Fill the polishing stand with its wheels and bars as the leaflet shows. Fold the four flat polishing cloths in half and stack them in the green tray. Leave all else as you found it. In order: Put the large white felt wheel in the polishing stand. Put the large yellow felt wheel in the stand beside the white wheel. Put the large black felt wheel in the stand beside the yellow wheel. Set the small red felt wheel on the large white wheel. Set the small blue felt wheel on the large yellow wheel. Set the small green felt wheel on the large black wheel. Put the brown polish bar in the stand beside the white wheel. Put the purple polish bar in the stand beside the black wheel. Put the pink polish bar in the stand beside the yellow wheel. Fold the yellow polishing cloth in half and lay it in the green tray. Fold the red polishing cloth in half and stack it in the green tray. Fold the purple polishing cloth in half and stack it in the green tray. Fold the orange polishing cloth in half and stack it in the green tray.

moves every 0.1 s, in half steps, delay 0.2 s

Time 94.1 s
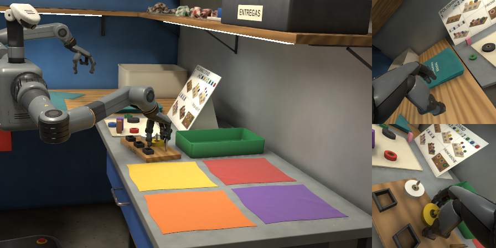C513 R477623693500600500563500578065t517505624i527587625m506587624r487540562e401591610 L374581850500600500413500451065t517494624i527413624m506412624r487460567e268547816

hold
R500480500t500498500i500503500m500503500
R500458500
R498434504t500498500
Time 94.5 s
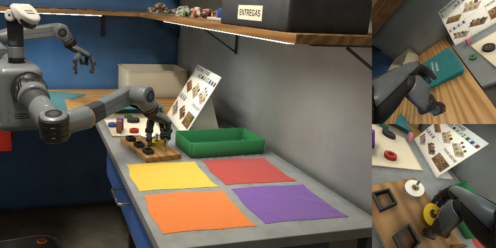C513 R477623693500600500563500578065t517506624i527587625m506587624r487540566e401591610 L374581850500600500413500451065t517494624i527413624m506412624r487460567e268547816

R495420511
R490426535
R483444560
R477470578
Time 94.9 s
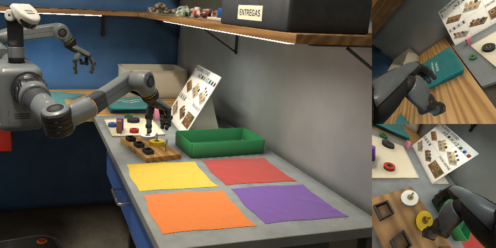C513 R476608695500600500563500578069t517504624i527590625m506590624r487540566e404587611 L374581850500600500413500451065t517494624i527413624m506412624r487460567e268547816

R476488586
R473498587
R473500587
R473500589
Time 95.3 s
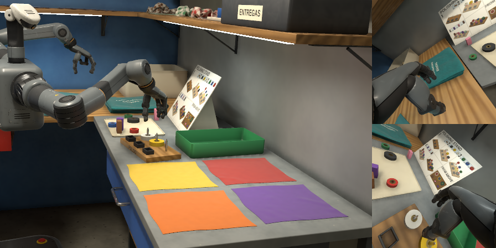C513 R471603711500600499563500578069t517504624i527590625m506590624r487540566e412580616 L374581850500600500413500451065t517494624i527413624m506412624r487460567e268547816

R473500589
R473500589
R473500587
R473500587
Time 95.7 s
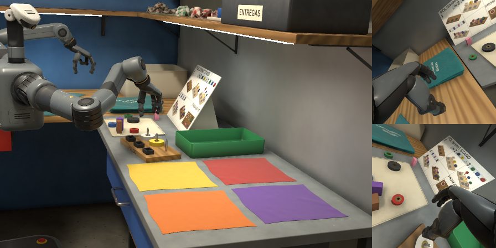C513 R465603731500600500563500578069t517504624i527590625m506590624r487540566e423584628 L374581850500600500413500451065t517494624i527413624m506412624r487460567e268547816

R473500587
R473500587500498500500
R473500587
R471500587
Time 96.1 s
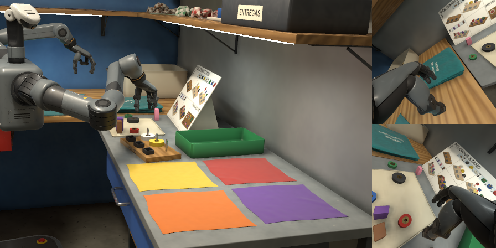C513 R460603747500600500563500578069t517504624i527590625m506590624r487540566e433588644 L374581850500600500413500451065t517494624i527413624m506412624r487460567e268547816

R471500587
R473500587
R473500587
R471500587
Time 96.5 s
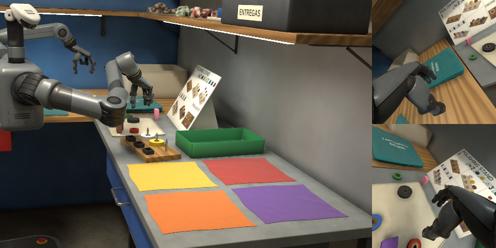C513 R454603766500600500562500578069t517504624i527590625m506590624r487540566e439589663 L374581850500600500413500451065t517494624i527413624m506412624r487460567e268547816

R471502587
R474512584
R477526578
R483544558
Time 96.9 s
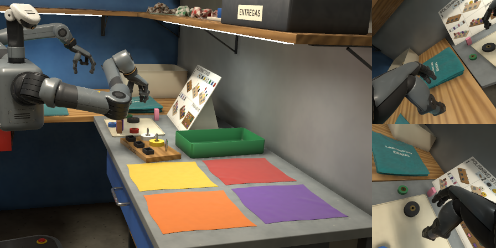C513 R447603788500600500562500578069t517504624i527590625m506590624r487540566e439587682 L374581850500600500413500451065t517494624i527413624m506412624r487460567e268547816

R490556535
R496550514
R500536502
R500520500
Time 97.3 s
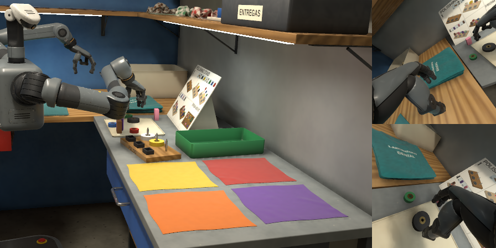C513 R444613799500600499562500578069t517504624i527590625m506590624r487540566e437590692 L374581850500600500413500451065t517494624i527413624m506412624r487460567e268547816

hold
hold
hold
R500506498
R502516498
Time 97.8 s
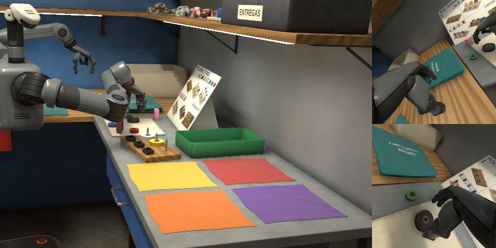C513 R444617799500600500562500578069t517504624i527590625m506590624r487540566e436593692 L374581850500600500413500451065t517494624i527413624m506412624r487460567e268547816

R502526498e501504494
R502532496
R502534496
R502532498
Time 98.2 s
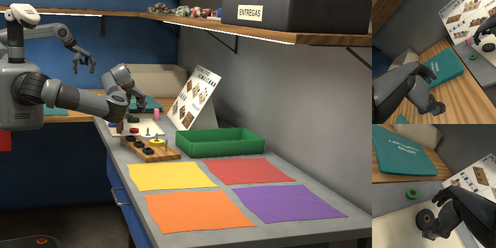C513 R444620799500600500562500578069t517504624i527590625m506590624r487540566e436593691 L374581850500600500413500451065t517494624i527413624m506412624r487460567e268547816

R500524500
R500516500
hold
R500502498
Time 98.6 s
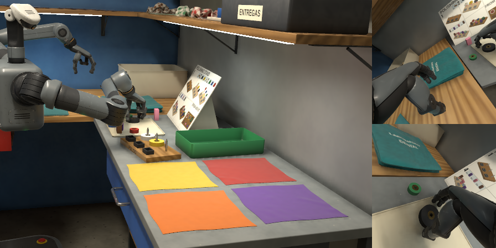C513 R444627799500600500562500578069t517504624i527590625m506590624r487540566e436596690 L374581850500600500413500451065t517494624i527413624m506412624r487460567e268547816

hold
hold
Rt500502500i500498500m500497500
Rt500505500i500496500m500495500
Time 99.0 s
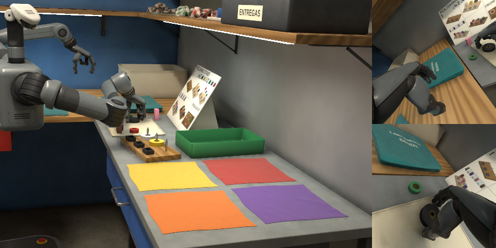C513 R444628798500600500562500578069t517504624i527590625m506590624r487540566e436597690 L374581850500600500413500451065t517494624i527413624m506412624r487460567e268547816

Rm500495500
Rt500504500i500496500m500495500
Rt500504500i500496500m500495500
Rt500504500i500496500m500495500
Rt500504500i500496500m500495500
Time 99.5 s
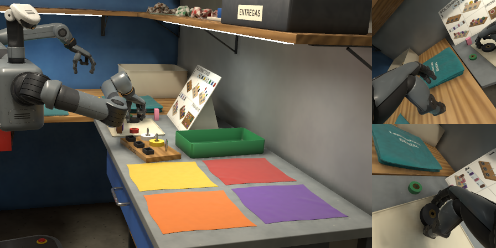C513 R444628798500600500562500578059t517509624i527585625m506584624r487540566e436597690 L374581850500600500413500451065t517494624i527413624m506412624r487460567e268547816

Rt500504500i500495500m500495500
Rt500499500i500499500m500501500
Rt500505500i500498500m500498500
Rt501512499i500496500m500496499r500500497
Rt501517498i500493499m500492498
Rr500500497
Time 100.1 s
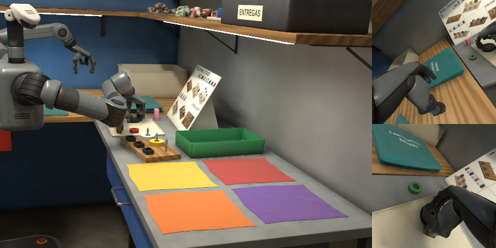C513 R444628798500600500562500578053t517511624i527582625m506580625r487540566e436597690 L374581850500600500413500451065t517494624i527413624m506412624r487460567e268547816

Rt501516498i499491499m500491498r500500497
Rr500500497
hold
Rr500500497
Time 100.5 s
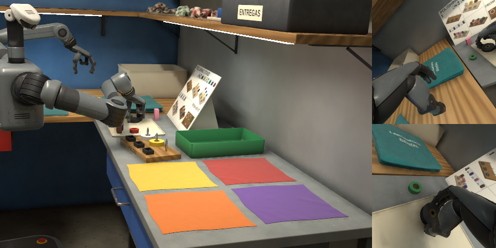C513 R444628798500600500562500578051t517513624i527581625m506579624r487540562e436597690 L374581850500600500413500451065t517494624i527413624m506412624r487460567e268547816

R500496500
R500480500
R500458500r500501498
R500434500
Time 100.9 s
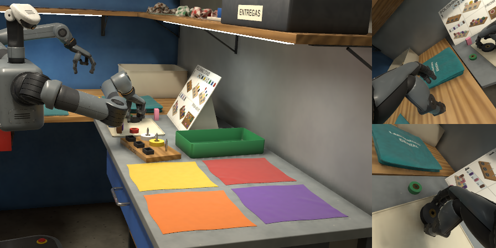C513 R444627798500600500562500578051t517513624i527581625m506579624r487540559e436597690 L374581850500600500413500451065t517494624i527413624m506412624r487460567e268547816

R500418496498502500500
R504414480r500501499
R511422461
R519444440e514476451
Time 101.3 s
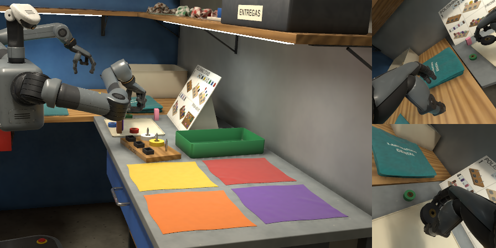C513 R444612798500600500563500578051t517513624i527581625m506579624r487541557e437591692 L374581850500600500413500451065t517494624i527413624m506412624r487460567e268547816

R525466424
R528484415500502500500
R529496413
R529500413500502500500
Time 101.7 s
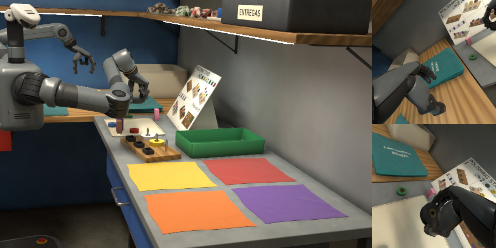C513 R449602784500600500563500577051t517513624i527581625m506579624r487542557e439586682 L374581850500600500413500451065t517494624i527413624m506412624r487460567e268547816

R530500413
R530500413
R529500413498502502500
R529498413e478492417
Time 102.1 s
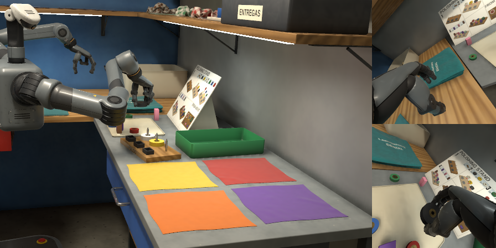C513 R456601765501600500564499577051t517513624i527581625m506579624r487542557e439589664 L374581850500600500413500451065t517494624i527413624m506412624r487460567e268547816

R529498413500502500500
R529500413500502500500
R529500413500502500500
R529500413498502500500
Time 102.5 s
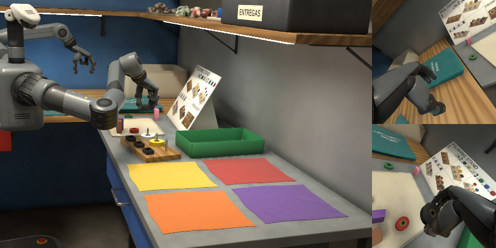C513 R461601748501600500565500576051t517513624i527581625m506579624r487542557e434588646 L374581850500600500413500451065t517494624i527413624m506412624r487460567e268547816

R529500413498502500500
R529498413500502500500
R529498413
R529500413500502502500
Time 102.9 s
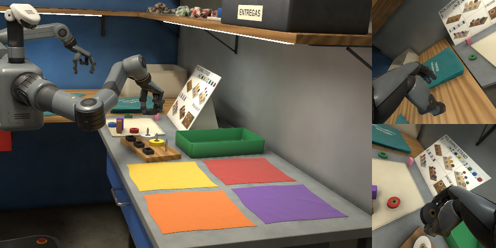C513 R468601727501600500566500575051t517513624i527581625m506579624r487542557e425585630 L374581850500600500413500451065t517494624i527413624m506412624r487460567e268547816

R529500413
R529498413498504500500
R529498413
R529500413500502500500
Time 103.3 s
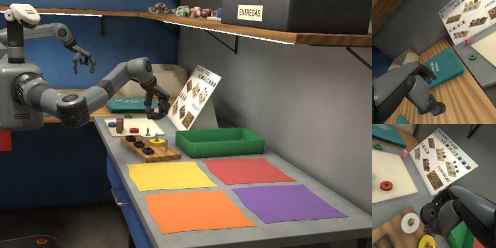C513 R475601708500600500567500574051t517513624i527581625m506579624r487542557e414580618 L374581850500600500413500451065t517494624i527413624m506412624r487460567e268547816

R529502411500502500500
R529500411
R526502415
R523512424498502502500
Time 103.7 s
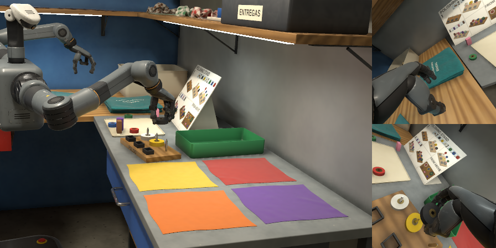C513 R481601689501600500569499573051t517513624i527581625m506579624r487542557e405580611 L374581850500600500413500451065t517494624i527413624m506412624r487460567e268547816

R519522438
R515526461498502500500
R506528485
R500518498
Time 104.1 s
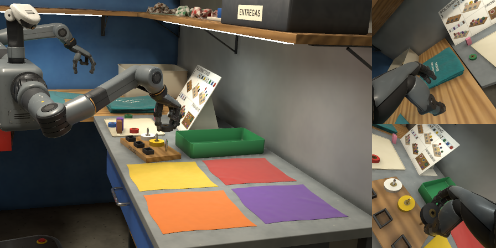C513 R486603675500600500569500572051t517513624i527581625m506579624r487542557e401586609 L374581850500600500413500451065t517494624i527413624m506412624r487460567e268547816

hold
hold
hold
R500500500
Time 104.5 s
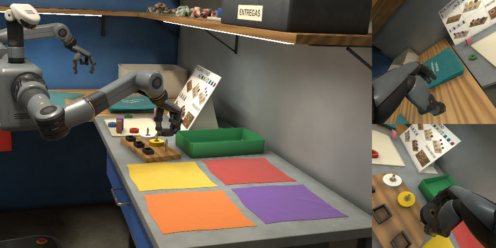C513 R487607673500600499569500572051t517513624i527581625m506579624r487542557e400588609 L374581850500600500413500451065t517494624i527413624m506412624r487460567e268547816

R502504498
R502508498502500500500e496498498
R502510498
R500510498
R500512498
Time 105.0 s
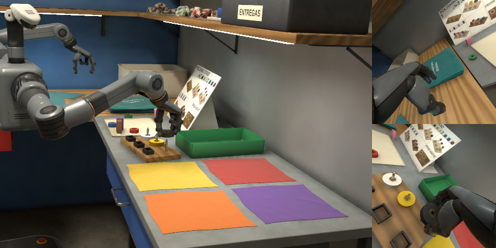C513 R487608673500600500569500572051t517513624i527581625m506579624r487542557e400588609 L374581850500600500413500451065t517494624i527413624m506412624r487460567e268547816

R500512498
R500512498
R500512500
R500510500
